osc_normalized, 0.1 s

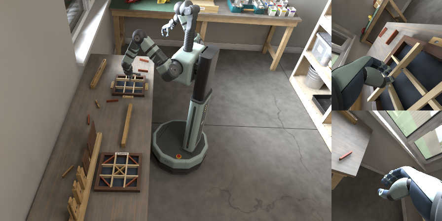R 424 -368 206, 0 0 -100, 100 0 0, 16, tips 13 25 104, 20 53 105, 5 54 105, -8 34 55. L 440 149 47, 6 1 -100, -50 87 -2, 4, tips 12 -31 104, 20 -47 105, 5 -47 105, -9 -36 47. Base. Camera -519 1458 1277, 31 -65 -69, -87 -49 7

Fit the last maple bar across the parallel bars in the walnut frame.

[0.000, 0.000, 0.000, 0.000, 0.000, 0.000, 0.60, 0.000, 0.000, 0.000, 0.000, 0.000, 0.000, 0.000, 0.000, 0.000, 0.000, 0.000, 0.000, -0.004, 0.000, -0.006, -0.008, 0.006, 0.007, 1.00, 0.000, 0.000, 0.000, 0.000, 0.000, 0.000, 0.000, 0.000, 0.000, 0.000, 0.000, 0.000, 0.000, 0.000, 0.000]
